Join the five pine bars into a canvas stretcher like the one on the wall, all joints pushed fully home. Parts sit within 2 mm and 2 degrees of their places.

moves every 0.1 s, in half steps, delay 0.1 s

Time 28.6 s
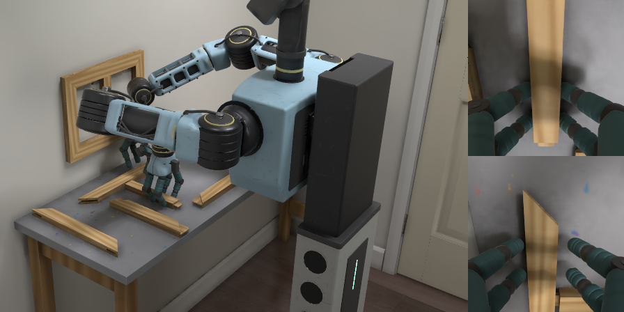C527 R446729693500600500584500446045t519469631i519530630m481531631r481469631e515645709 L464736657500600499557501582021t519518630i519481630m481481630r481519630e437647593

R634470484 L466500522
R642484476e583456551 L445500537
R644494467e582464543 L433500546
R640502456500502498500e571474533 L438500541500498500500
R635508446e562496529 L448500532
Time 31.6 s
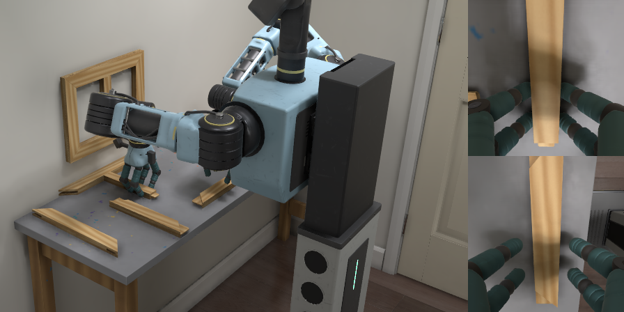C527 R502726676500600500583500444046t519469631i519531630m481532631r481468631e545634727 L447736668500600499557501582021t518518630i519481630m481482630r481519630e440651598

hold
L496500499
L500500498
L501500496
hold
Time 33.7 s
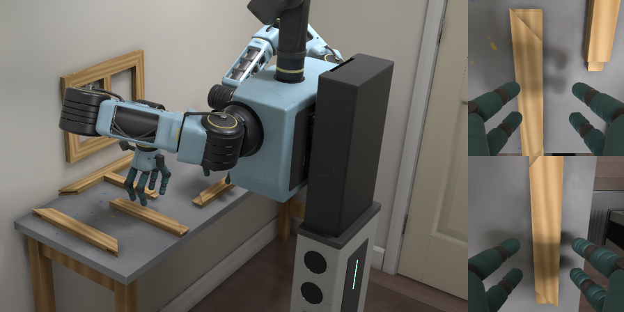C527 R502726675500600500583500444052t519466631i519534630m481534631r481466631e545634727 L456725640499600501557500582052t518534631i519466631m481466631r481534631e432640576

L516504461
hold
hold
hold
hold
hold
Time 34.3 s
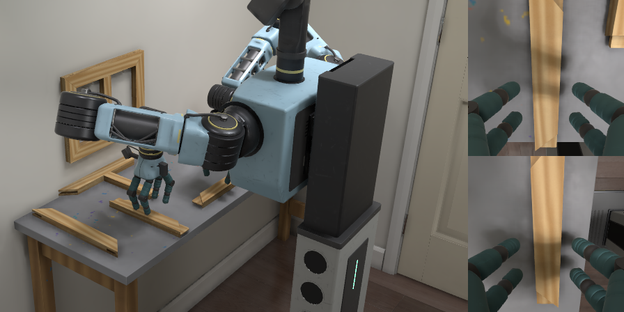C527 R502726676500600500583500444052t519466631i519534630m481534631r481466631e545634727 L458726633500600499557501582052t518534631i519466631m481466631r481534631e432639569

hold
R504498499
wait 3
R502510498498502502500 L500512500
R502524498e499528504 L500524500502500500500
R502536498e497540507 L500536500
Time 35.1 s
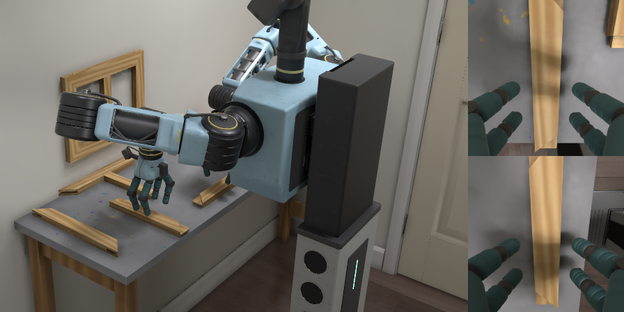C527 R502726676500600500583500444052t519466631i519534630m481534631r481466631e545634727 L458727634500600499557501582052t518534631i519466631m481466631r481534631e432640569

R502540500e495540505 L500540500
R502538500e492530502 L502538500
R502532500e489520498 L502532498
R502520498500500500500 L502520498
hold
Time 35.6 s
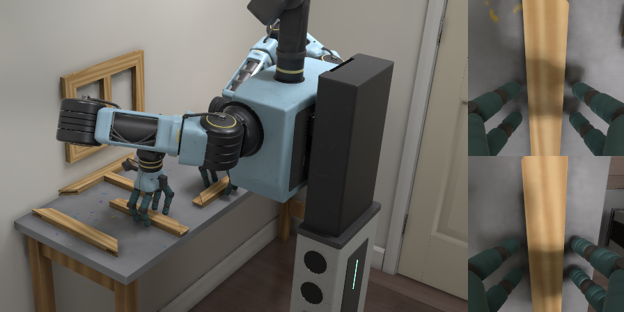C527 R502735676499600500583500444052t519466631i519534630m481534631r481466631e544641728 L458735634500600500557500582052t518534631i519466631m481466631r481534631e431644571

hold
hold
Rt500506500i500494500m500494500r500506500 Lt500494500i500506500m500506500r500494500
Rt500512500i500488500m500488500r500512500 Lt500488500i500512500m500512500r500488500
Lt500488500i500512500m500512500r500488500
Rt500503500i500495500m500495500r500505500 Lt500494499i500511498m500511498r500489498
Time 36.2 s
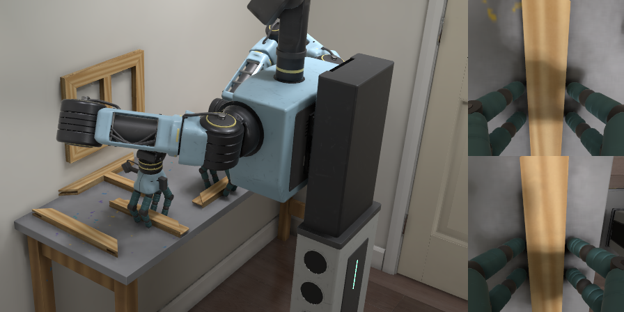C527 R502735675499600500582500443037t519474631i519527631m481528631r481473631e543642727 L458736634500600500557500582038t518526631i519472631m481472632r481527631e431644571

Rt500510497i500483495m500483495r500517495 Lt500485495i500524492m500524491r500476492
Rt500520492i500469487m500469487r500530487 Lt500478491i500534484m500534484r500467484
Rt500526488i500462480m500462480r500538480
Rt500525489m500463481
hold
Rr500536481 Li500533484m500533484r500468485
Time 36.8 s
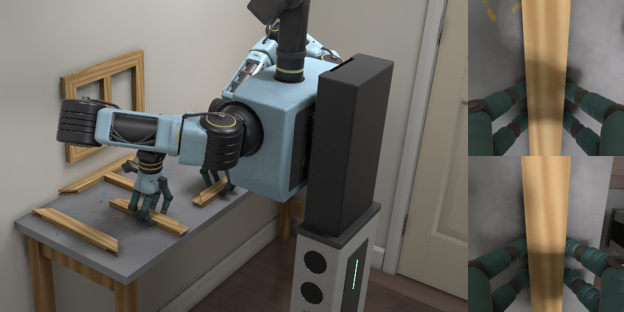C527 R502735675499600500582500443029t519478630i519523630m481523630r481478630e543642727 L458736634500600500557500582029t518522630i519477631m481477631r481523630e431644571

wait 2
R502480500 L502488500
R500458500500498500500 L502476500
R489434507500482500500 L500456500
R474424512500462500500 L494442499
R454436523500436500500 L472438504500498500500
R437460531500414500500 L448446508
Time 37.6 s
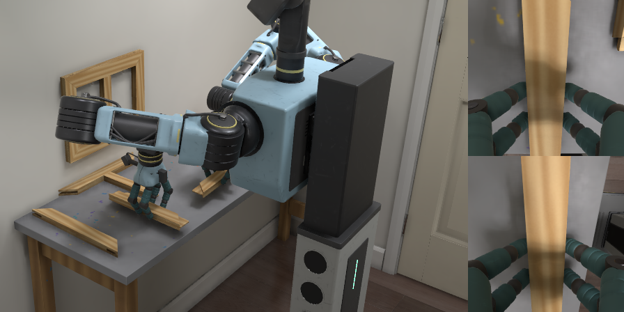C527 R500726677499600499588500452029t519478630i519523630m481523630r481478630e546637728 L458729634500600500557500582029t518522630i519477631m481477631r481523630e431641569

R427480537500400500500e475490489 L423466512
R423492540500394500500 L409482513
R423498540500394500500 L404500512
R427502539500394502500 L410514510
R427508539500396502500 L432532509
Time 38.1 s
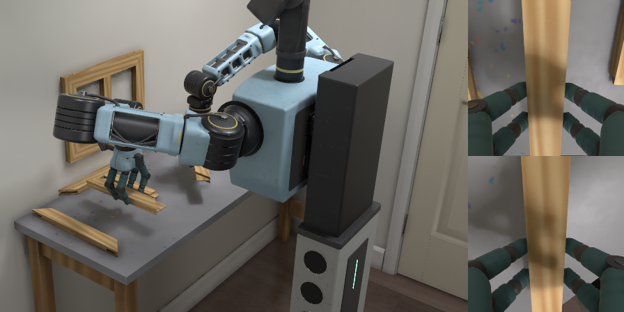C527 R484720685501600499597499524029t519478630i519523630m481523630r481478630e542635726 L441722637501600500556500583029t518522630i519477631m481477631r481523630e432639566

R430516537500400502500 L458546506
R445538529500420502500 L482554502
R463556519500444502500 L496552499e499518515
R484566510e473532488 L502542498
R495562503500488502500 L500528500
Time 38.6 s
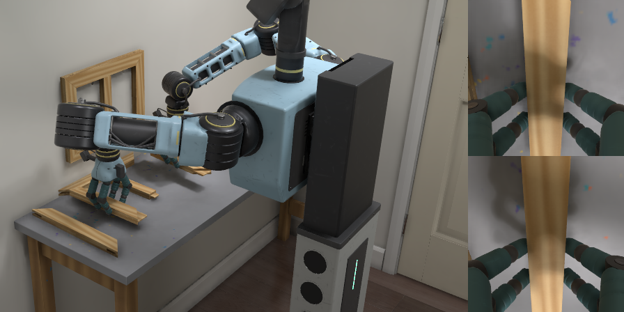C527 R470726693502600499560500580029t519478630i519523630m481523630r481478630e533641723 L431732638501600500556500583029t518522630i519477631m481477631r481523630e431645568

R497544503 L498516502
R495524505 L495506505
R495510503t500523491m500463480
hold
R500500500
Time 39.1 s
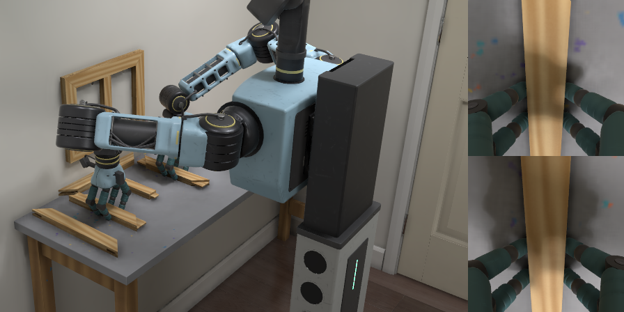C527 R468736694501600499556500583029t519478630i519523630m481523630r481478630e530645722 L431736639500600500556500583029t518522630i519477631m481477631r481523630e431646570

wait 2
R498500500 L498500500
R497500503 L497500503
R493500504 L493500506
R493500506 L491500506
R491500506 L491500506
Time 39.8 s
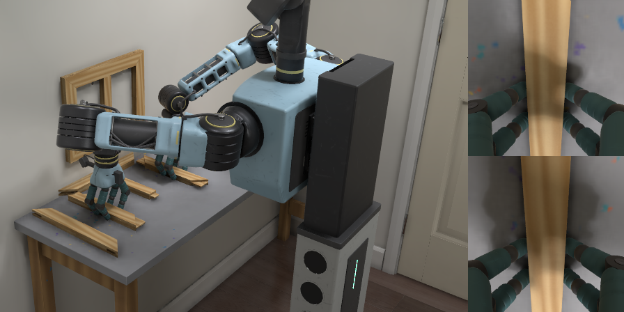C527 R467736694501600499556500583029t519478630i519523630m481523630r481478630e530646721 L430736639500600500556500583029t518522630i519477631m481477631r481523630e431647571

R491500506 L491500506
R493500504 L493500506
L497500503
hold
hold
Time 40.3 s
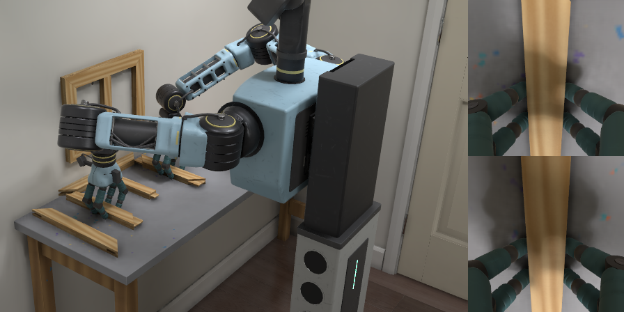C527 R466736696501600499556500583029t519478630i519523630m481523630r481478630e529646721 L428736640500600500556500583029t518522630i519477631m481477631r481523631e431647572

R495500503 L493500506
R489500507500498502500 L488500509
R484500510500496502500 L482500512502502500500
R476500514 L479500515502504500500
R471500517500496500500 L475500518
R471500517 L475500518500504502500
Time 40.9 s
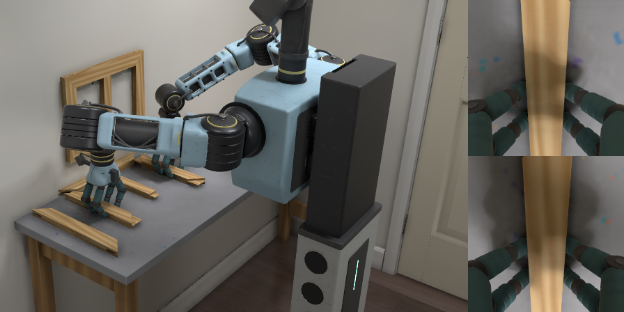C527 R465736696501600499555500584029t519478630i519523630m481523630r481477630e528647720 L427736641501600500557500582029t518522630i519477631m481477631r481523631e432648573

R473500516500496502500 L475500518
R475500516 L475500518
R477500516 L479500515
R478500513 L480500513
L486500509
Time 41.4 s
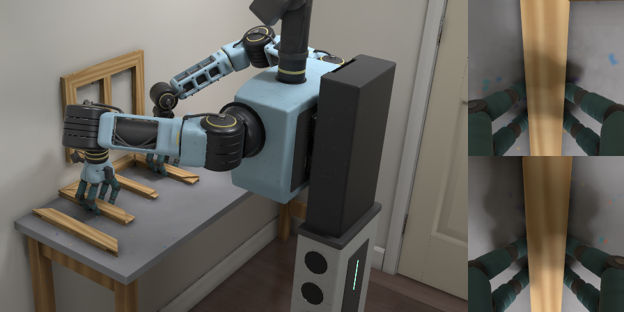C527 R460736699501600499554500584029t519478630i519523630m481523630r481477630e526648719 L423736644500600500558500582029t518522630i519477631m481477631r481523631e432649576

hold
R495500503500502502500i500462479 L495500503502498500500i500534483m500533484r500467484
R500500500 L500500500
hold
R500500500500500500500
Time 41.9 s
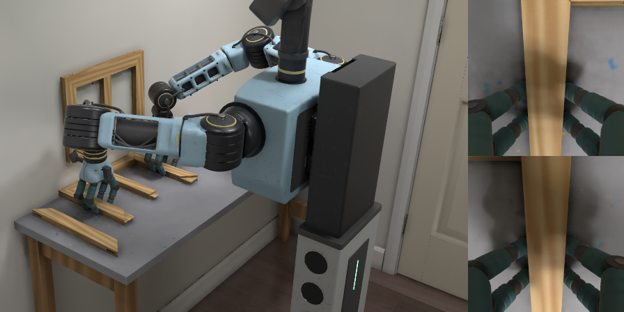C527 R459736699501600499555500584029t519478630i519523630m481523630r481478630e525648718 L422736645501600500557500582029t518522630i519477631m481477631r481523630e432649576

L500500500500500502500
hold
hold
R497500503
R493500506500502500500
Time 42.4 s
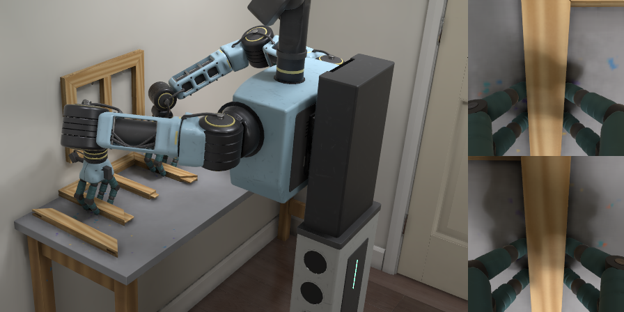C527 R459736699501600499555500584029t519478630i519523630m481523630r481478630e526648719 L422736645500600500557500582029t518522630i519477631m481477631r481523630e432649576

R491500506
R489500507
hold
hold
R499500504
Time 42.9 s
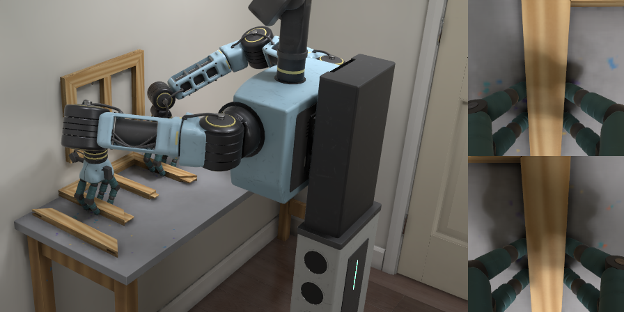C527 R459736699502600499555500583029t519478630i519523630m481523630r481478630e525649718 L422736645500600500557500582029t518522630i519477631m481477631r481523630e432649576

R502500502
R502500500
R502500500
hold
hold
Lt500484494i500527488m500526489r500474489
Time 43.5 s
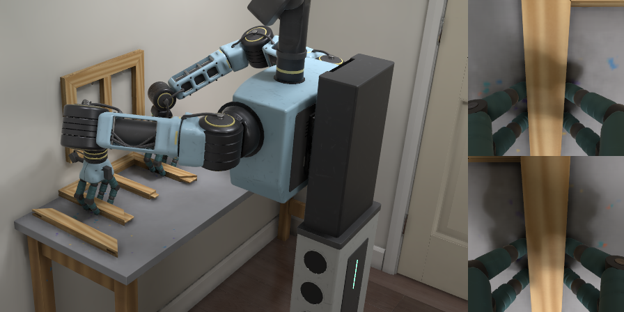C527 R459736699501600499555500583029t519478630i519523630m481523630r481477630e525648719 L422736645500600500557500582030t518523630i519477631m481477631r481523631e432649576

L498498500t500495498i500510497m500509497r500491497
L498496500t500501500i500499500m500499500r500501500
L498490500t500503500i500497500m500497500r500503500
L500474500500498500500t500504500i500495500m500495500r500504500
L500456498500492500500t500510501i500490500m500489500r500510500
L494446493500468500500m500491500
L487444487502440500500i500494500m500494500
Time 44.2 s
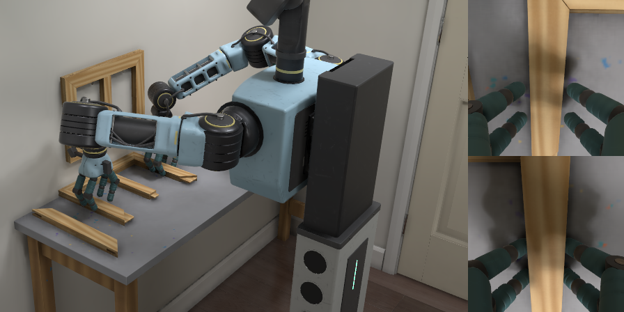C527 R459736699501600499555500583029t519478630i519523630m481523630r481477630e526648719 L422731645500600500554500584045t518531631i519469631m481469631r481530631e432647575

L481458482502414500500r500503500e500474482
L477474479500400500500
L474484477500392498500
L474488477500390498500
L474490477500388500500
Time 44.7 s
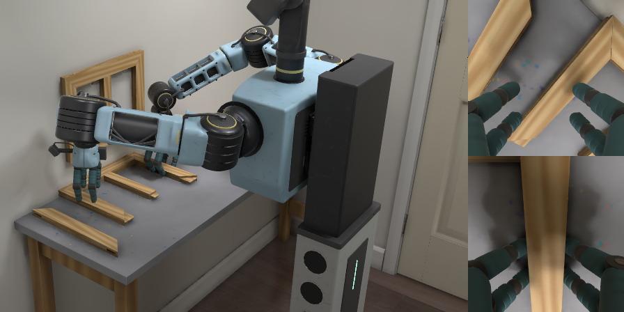C527 R459736699501600499555500583029t519478630i519523630m481523630r481477630e526648719 L417723641500600501487499599053t518535631i519466631m481466631r481535631e431642570

Rt500522492 L474492477500388500500
L476494477500388500500e500492492
L476496477500390500500e501492494
L475498479500390500500e501492496
L474502477500390500500
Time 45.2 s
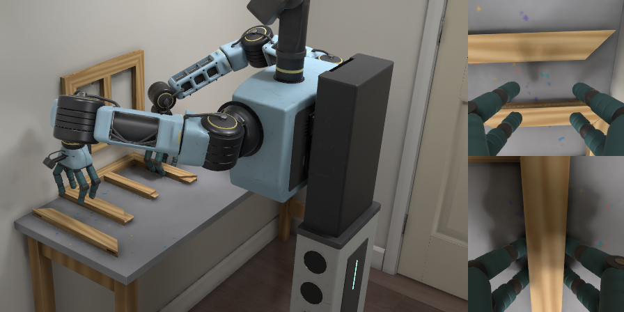C527 R459736699501600499555500583029t519477630i519523630m481523630r481477630e526648719 L411722636500600501416499554053t518535631i519466631m481466631r481535631e432640567

L474504477500388500500
L476508477500388500500
L474510477500388500500
L475510479500390500500
L477510479500394500500
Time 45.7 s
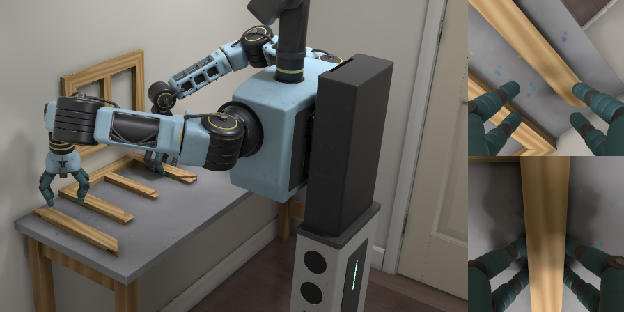C527 R459736699501600499555500583029t519477630i519523630m481523630r481477630e526648719 L404724631500600500405500469053t518535631i519466631m481466631r481535631e432640565

L477510481500402500500e501496504
L484508483500424500500e500498502
L488504491500448500500e501498504
L495502495500472500500
L500500498
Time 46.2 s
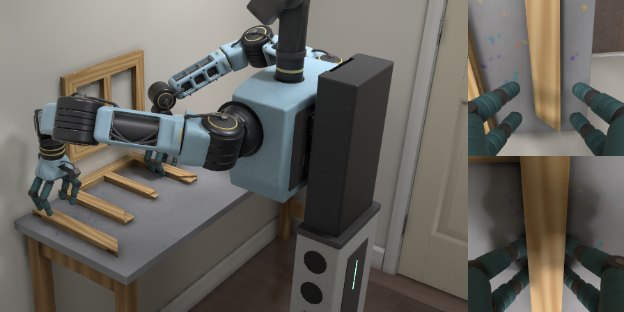C527 R459736699501600499555500583029t519477630i519523630m481523630r481477630e526648719 L400726627500600500440500420053t518535631i519466631m481466631r481535631e432640564

hold
hold
L504510499500500500500
L504524499
L504536501
L502540502
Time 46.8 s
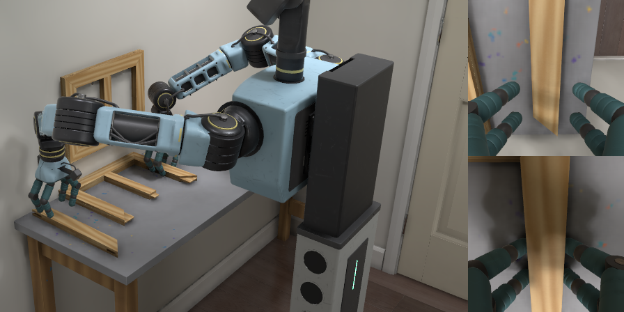C527 R459736699501600499555500583029t519477630i519523630m481523630r481477630e526648719 L400728627500600500443500418053t518535631i519466631m481466631r481535631e431641565

L502536500
L502530500
L502518500
hold
hold
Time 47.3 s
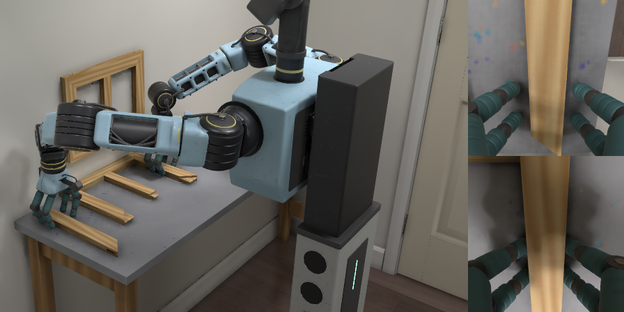C527 R459736699501600499555500583029t519477630i519523630m481523630r481477630e526648719 L400735627500600500443500418053t518535631i519466631m481466631r481535631e431644567

hold
Lt501488500i500512500m500512500r500488500
hold
Lt500489500i500511500m500511500r500489500
Lt500494499i500511498m500511498r500490498
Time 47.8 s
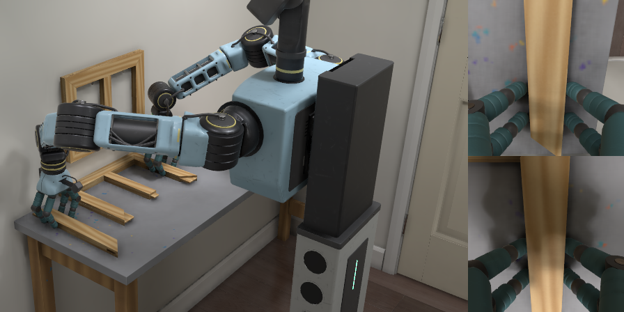C527 R459736699501600499555500583029t519477630i519523630m481523630r481477630e526648719 L400735627500600500442500418034t519525631i519474631m481474631r481526631e431645567

Lt500485494i500524491m500524491r500477491
Lt500476489i500536482m500536482r500464482
Lt500477490i500534483m500534483r500466483
Lr500467484
Li500535482m500535482r500467484
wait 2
Rt500512497i500479492m500480492r500520493 L502478500
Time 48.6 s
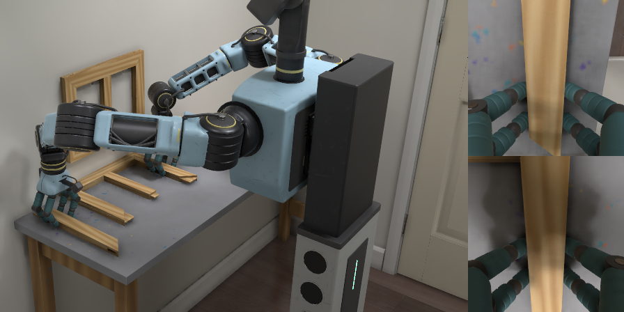C527 R459736699501600499555500583029t519477630i519523630m481523630r481477630e526648719 L400736627500600500442500418029t519522630i519477631m481477631r481523630e431645567

R502498500t500501500i500501500m500501500r500501500 L503456497500504500500
R502494500t500498500i500502500m500502500r500498500 L511432493500520500500
Rt500496500i500504500m500504500r500496500 L522428487500540500500
Rt500494500i500505500m500505500r500494500 L532442480500562500500
R502496500t500493500i500506500m500506500r500493500 L539466475500578500500
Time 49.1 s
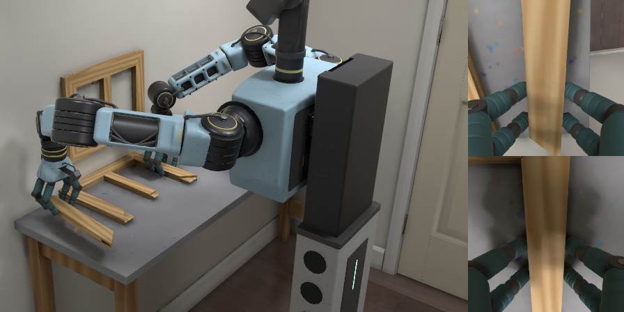C527 R459735699501600499555500583036t519474630i519527630m481527630r481474631e526648719 L402724626499600500431500428029t519522630i519477631m481477631r481523630e432640562

Rt500496501i500504501m500504501r500495501 L541484472500586498500
L542492470498588498500
Rr500499500 L542492470498588498500e507494468
L543492472500588500500e508494465
R502492500 L543492472500588500500e509496467
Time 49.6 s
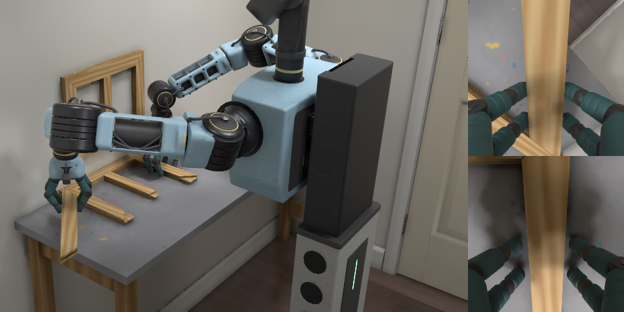C527 R459735699501600499555500583046t519469631i519531631m481531631r481468631e526648719 L411721619500600500401500487029t519522630i519477631m481477631r481523630e433638552

R502484500 L545492473500588500500e509504467
R502468500 L544494476498588498500e508514465
R504456501 L542494478498588498500e507518470
R504442501 L541494480498588500500e507514476
R504434499500502500500 L542494484500588500500e507504478
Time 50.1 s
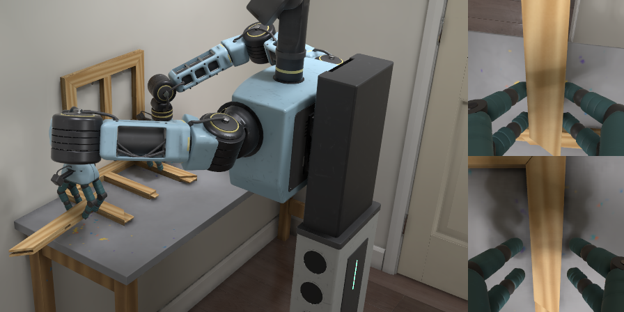C527 R459729699501600499555500583046t519469631i519531631m481531631r481468631e527645719 L420720614500600500415500553029t519522630i519477631m481477631r481523630e435639543

R507428496500508500500 L542496488500588500500
R513428493500516500500 L541496493500588500500
R524436486500530500500 L541496499498588500500
R532446480500542500500 L540498503498588500500
R544462476500554500500 L541498507498588500500
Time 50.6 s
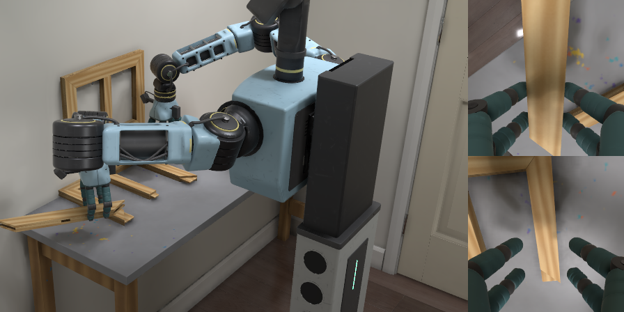C527 R462714698500600500566500576046t519469631i519531631m481531631r481468631e531637721 L429719612500600500469500595029t519522630i519477631m481477631r481523630e437640539

R547478473500560500500e527474508 L539498509500588500500e496494511
R549488472500562498500e524478507 L540500513500588500500e494492518
R549492472498562498500e522482507 L539500518500588500500e495492522
R549492472500562498500 L540502524500588500500e490494529
R549492470500564500500 L539502528500586500500
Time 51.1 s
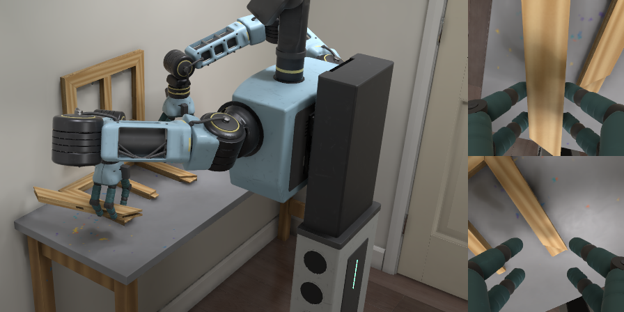C527 R472709692500600499593500538046t519469631i519531631m481531631r481468631e537632723 L437719614500600500537500593029t519522630i519477631m481477631r481523630e436639542

R544494467500564500500 L538502532500588500500
R539496462500564500500 L537504535500588500500
R529500456500564498500 L538504539500588500500
R519504450498564498500 L536506541502588500500e489494552
R508508445498562498500 L538506541502588500500
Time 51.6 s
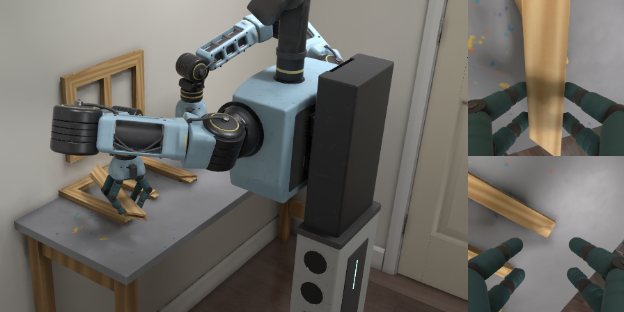C527 R480709683500600500599500489046t519469631i519531631m481531631r481468631e541628724 L446720622500600499588500548029t519522630i519477631m481477631r481523630e433638551

R501512440500560500500 L536506541502588500500
R497518441500556500500 L538504541500588500500
R497526449500548500500 L536504541500588500500
R498536464498534500500e464506479 L538506541500588500500
R499546480498520500500 L536512539502584500500
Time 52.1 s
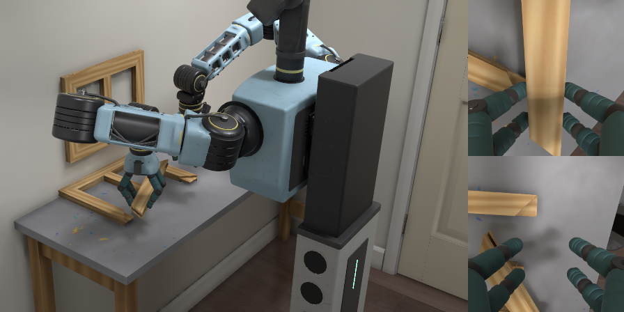C527 R480713671500600500586500448046t519469631i519531631m481531631r481468631e532628719 L454722631500600499598500480029t519522630i519477631m481477631r481523630e432638563

R500550492 L528534531502564500500
R502548498 L519560520502542500500e499526539
R502540500 L510566510502522500500t500479492
R502530498 L505556503
R502520500 L498536500
